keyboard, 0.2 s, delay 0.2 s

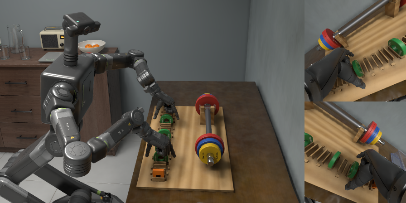R 6 892 1377, 1 99 14, 99 0 -10, 71, tips 15 -12 123, 15 105 124, 6 44 74, -10 40 66, -21 39 59. L 42 890 1718, -2 99 -14, -99 0 11, 71, tips 15 12 123, 15 -105 124, 6 -43 74, -10 -40 66, -22 -39 60. Base. Camera 951, -1 42 91, 100 3 0

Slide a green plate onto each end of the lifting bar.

R> f1 s1 x1 L> f1 x1
